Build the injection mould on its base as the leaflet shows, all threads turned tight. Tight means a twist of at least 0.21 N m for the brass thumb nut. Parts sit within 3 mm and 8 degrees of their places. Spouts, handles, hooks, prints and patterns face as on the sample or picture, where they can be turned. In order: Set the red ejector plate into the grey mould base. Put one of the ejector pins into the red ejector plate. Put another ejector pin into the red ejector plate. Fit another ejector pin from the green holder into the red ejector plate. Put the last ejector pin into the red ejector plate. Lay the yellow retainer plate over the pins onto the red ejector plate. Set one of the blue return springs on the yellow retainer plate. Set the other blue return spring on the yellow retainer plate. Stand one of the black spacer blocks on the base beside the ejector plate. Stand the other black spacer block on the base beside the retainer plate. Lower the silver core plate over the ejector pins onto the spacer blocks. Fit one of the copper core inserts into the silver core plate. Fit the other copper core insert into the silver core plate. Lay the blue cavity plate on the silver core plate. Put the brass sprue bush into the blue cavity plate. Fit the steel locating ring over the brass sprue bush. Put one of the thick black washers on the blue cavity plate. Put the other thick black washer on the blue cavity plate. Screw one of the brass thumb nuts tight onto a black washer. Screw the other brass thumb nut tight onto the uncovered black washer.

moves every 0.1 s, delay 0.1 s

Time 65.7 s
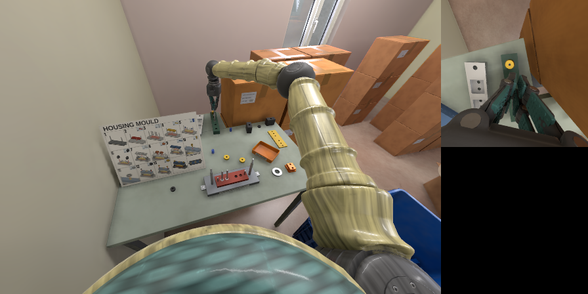C546 R487631471500600500597500474006e561553377 E487546

R514465475499511500500
R513469468499512500500
R512477462499512500500
R511483459499513500500
R511489454499513500500
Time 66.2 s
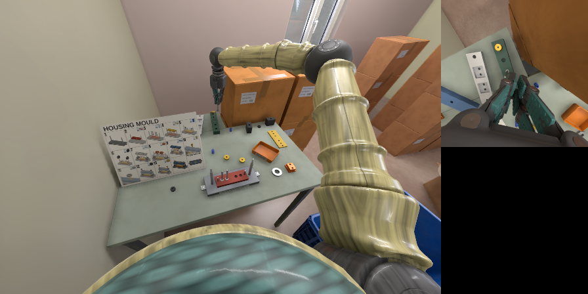C546 R495613454500600501588501453006e581534369 E487546

R510493452499513500500
R510496451499513499500
R510499450499512499500
R510501450499512500500
R510502450499512500500
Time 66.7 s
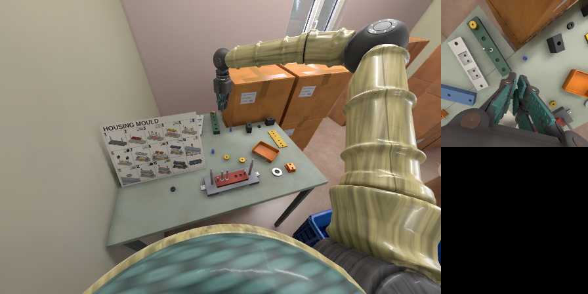C546 R501610431500600501576501435006e595526361 E487546

R509503450499511500500
R509505448499511500500e523489482
R510507448498511500500e522490482
R509507449499510500500
R510509450499510500500
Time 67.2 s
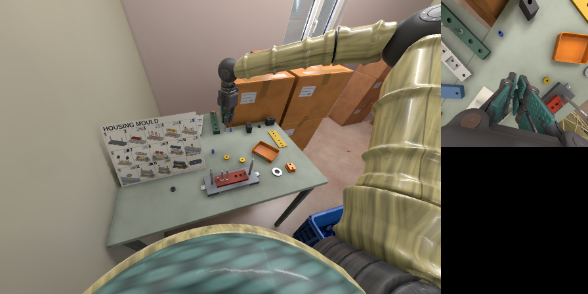C546 R507613401500600501559501419006e612519349 E487546

R510509451499510500500
R510510452499509500500
R509511452499509500500
R509513454499509500500
R509513456499508500500
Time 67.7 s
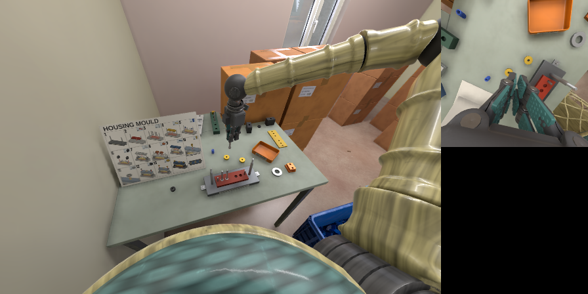C546 R512618376500600501545501411006e620518342 E487546

R509514458499507500500
R509514460499507500500
R507514466499507500500
R506513473500506500500
R504512482500504500500
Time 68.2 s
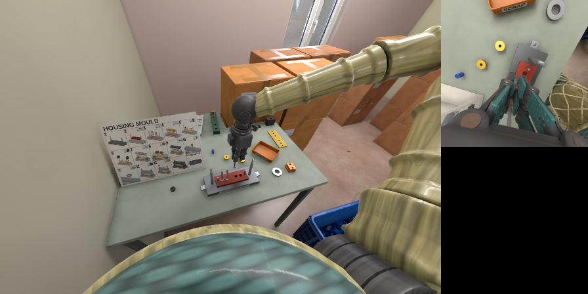C546 R517625354500600500532500405006e625518338 E487546

R502510489
R501507494
R500505498
hold
hold
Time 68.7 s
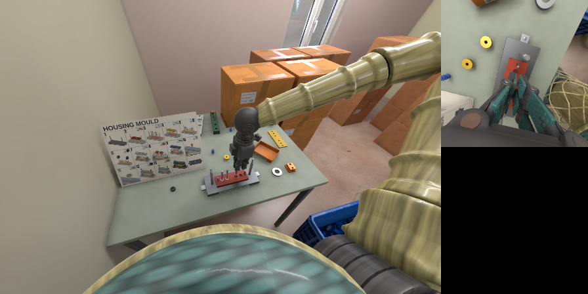C546 R518631348500600500529500404006e626519338 E487546

hold
R500501500500501500500
R500502500
R499503500
R499504500
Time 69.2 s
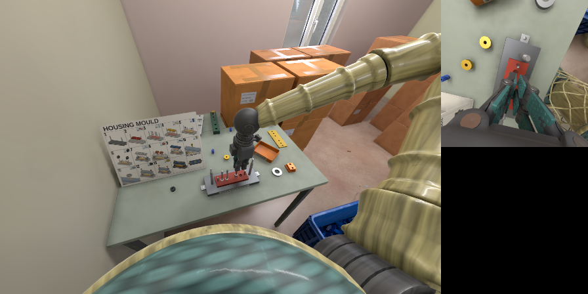C546 R518631348500600500528500404006e625519339 E487546

R499506500
R500507500
R500506500
R500505500
R500503500
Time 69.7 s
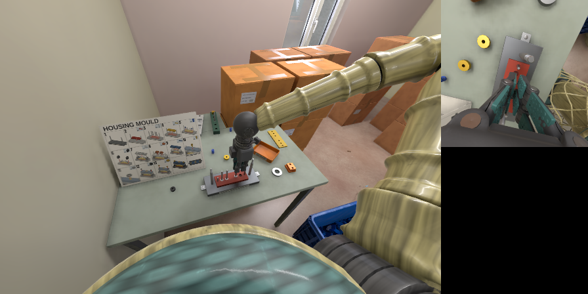C546 R518635349499600500528500404006e624520340 E487546

R500502500
hold
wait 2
R500500500500500499517
hold
hold
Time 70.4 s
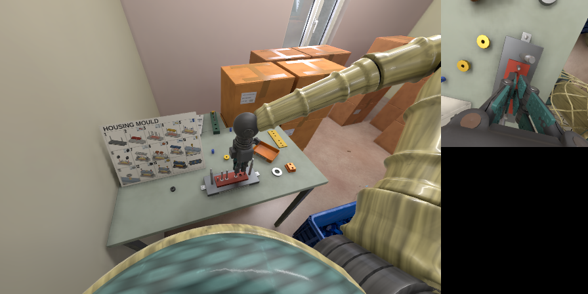C546 R518635349500600500528500404006e624520341 E487546

hold
R499498500
R499494500e504502499
R499488503500500500504e505500496
R498483508500499500500
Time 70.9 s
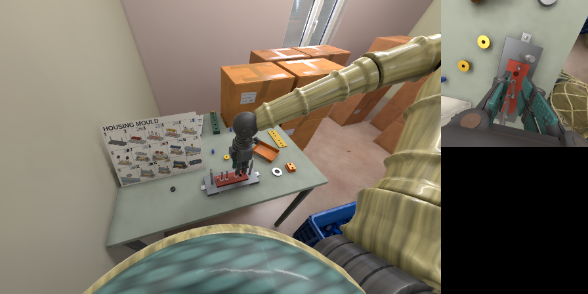C546 R518634349500600500528500404023e625520341 E487546

R496479518500497500500
R493478529500496500500
R491480538500496500500
R490483544500495500500
R489488545500495500500
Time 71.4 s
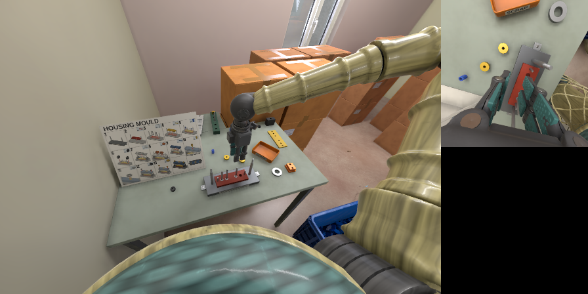C546 R516623361500600500533500405027e624518339 E487546

R488490547500496500500
R488493547501497500500
R488495548501497500500
R487496548
R487498547
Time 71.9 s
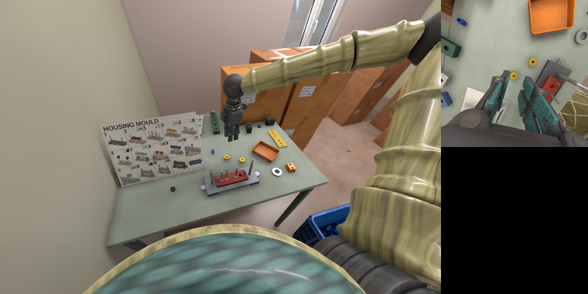C546 R509618390500600499540499408027e612519348 E487546

R487499548
R487499549501501500500
R487500549501502500500
R487500549501503500500
R487501547501504500500
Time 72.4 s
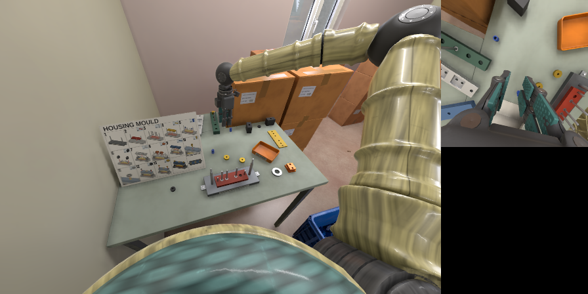C546 R502618414500600499539499408027e600522356 E487546

R487503547501504500500
R487505546501504500500
R487506546502503500500
R488507544502503500500
R489508541501503500500
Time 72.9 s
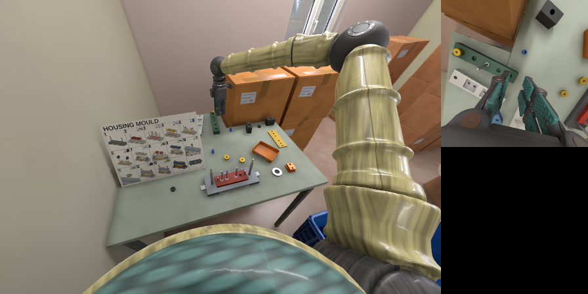C546 R495620442500600499532499405027e581531367 E487546

R490509536501503500500
R492508530501503500500
R494507521
R496508512
R498508506
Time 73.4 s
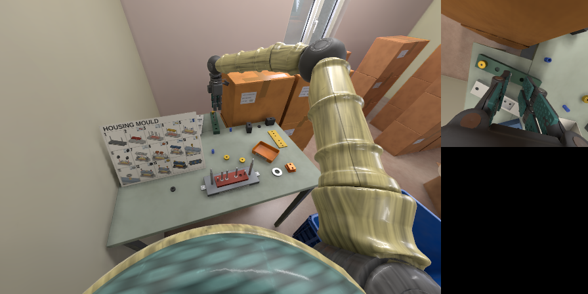C546 R490624458500600499528499404027e569539373 E487546

R499506502501501500500
R499503500
hold
R500500500
hold
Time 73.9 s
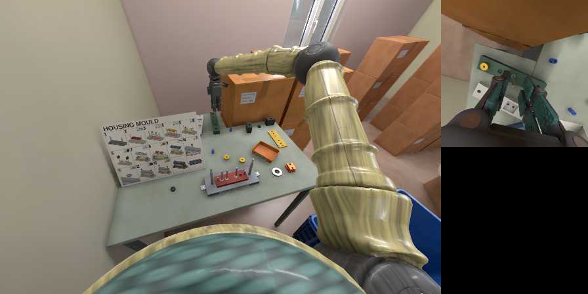C546 R490626459500600500527500404027e569540373 E487546

hold
R500503499
R500507499
R500512500
R500515500
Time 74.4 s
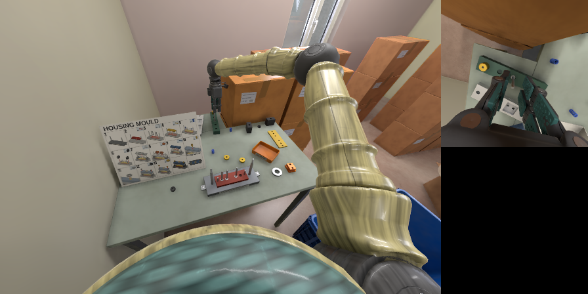C546 R490630459500600500527500404027e569541374 E487546

R499517500
R499516499
R500511499
R500506500
hold
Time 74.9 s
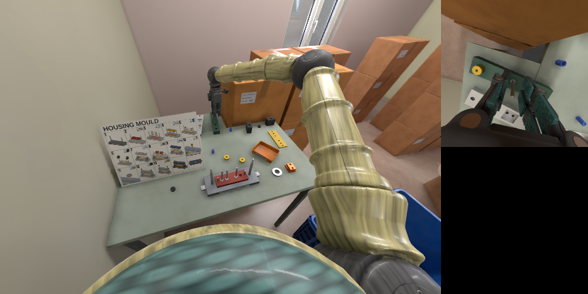C546 R490637459500600500527500404027e568544374 E487546

hold
hold
R500499499500500500473
hold
hold
hold
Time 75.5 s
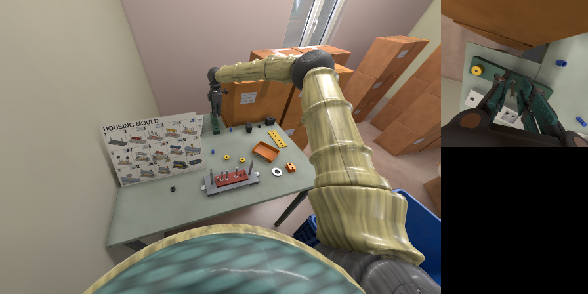C546 R490637459500600500527500404013e568545375 E487546

hold
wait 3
R500497499
R500494498
R502489491500501500500
R504486482500502500500
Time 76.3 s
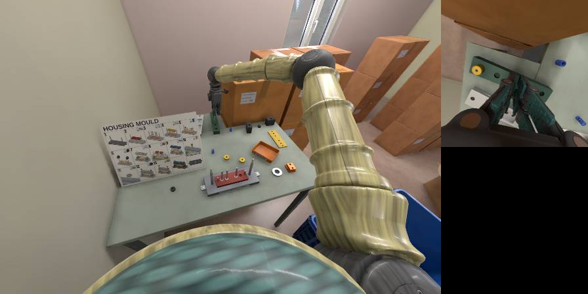C546 R490636459500600500527500404006e569544374 E487546

R507485471500503500500
R508487464500503500500e523475487
R510489458499504500500e526475485
R511490454499504499500
R512493453499503499500
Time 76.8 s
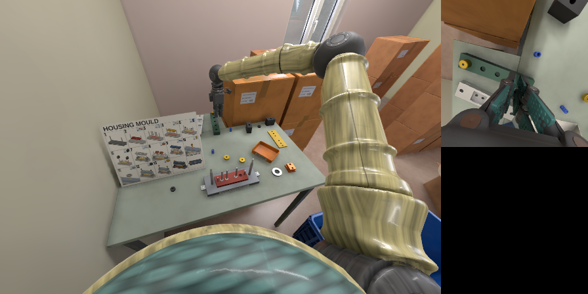C546 R494629443500600501522501402006e581533368 E487546

R512494453499503500500
R511495454499504500500
R511495454499504500500
R512496453499503500500
R512497452499503500500
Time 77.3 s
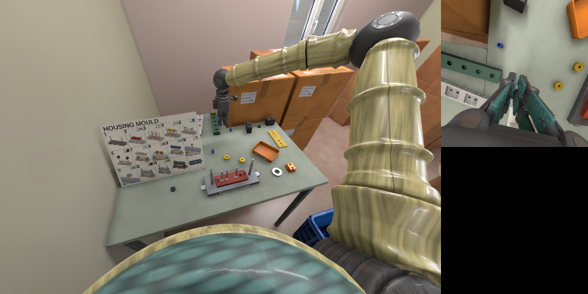C546 R500626418500600501515501401006e596523359 E487546

R512499453499503500500
R512499454
R513499453499501500500
R514499453
R515500453499499499500
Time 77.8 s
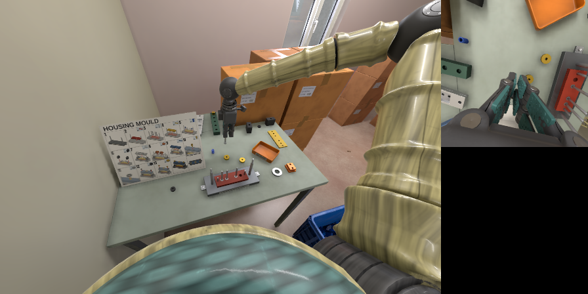C546 R508625392500600501511501401006e609517349 E487546

R515501454499498499500
R515502454499496500500
R517502455499495500500
R518503458499494500500
R516504462499493500500
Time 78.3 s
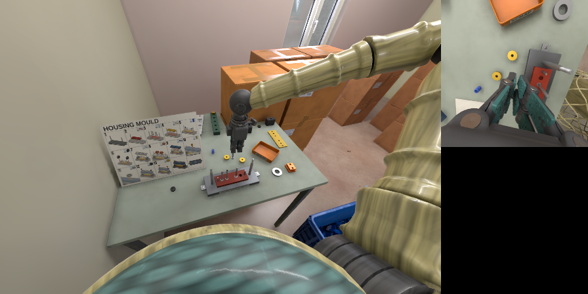C546 R517626364500600501518501402006e625517338 E487546

R513504470499494499500
R510505477499495499500
R506507485499496500500
R504507491500498500500
R502506495
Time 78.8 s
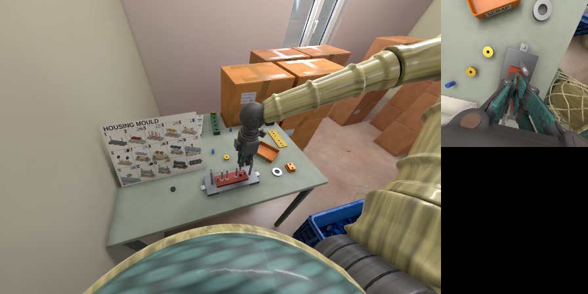C546 R523629351500600500527500404006e631519334 E487546

R501504498
R500502500
hold
hold
hold
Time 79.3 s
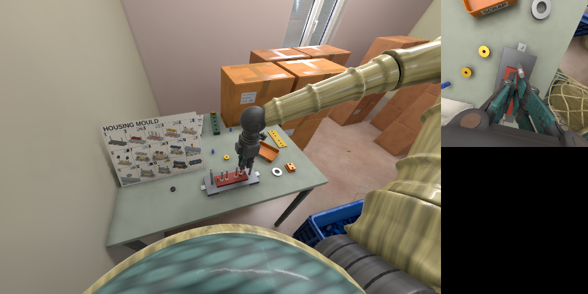C546 R524630350500600500527500404006e631519334 E487546

R499501500
R499502500
R500504500
R500505500
R499506499500499500500
R499507499
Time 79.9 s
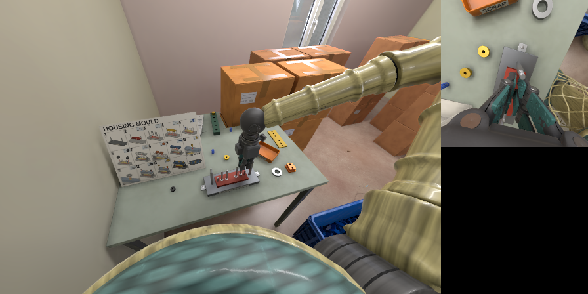C546 R524633350500600500527500404006e630520336 E487546

R500506500
R500505500
hold
R499502500
hold
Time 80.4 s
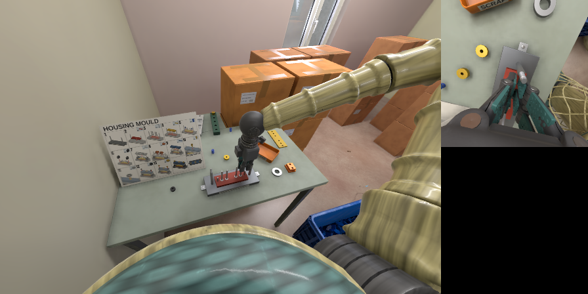C546 R524635350500600500528500404006e629521337 E487546

hold
R500502500500500500517
hold
hold
hold
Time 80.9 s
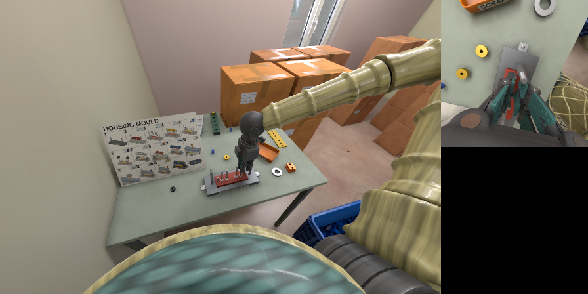C546 R524635350500600500528500404020e629521337 E487546

R499497499
R499493499
R502489502500499500540
R507484505500496500540
R514484509500492500540
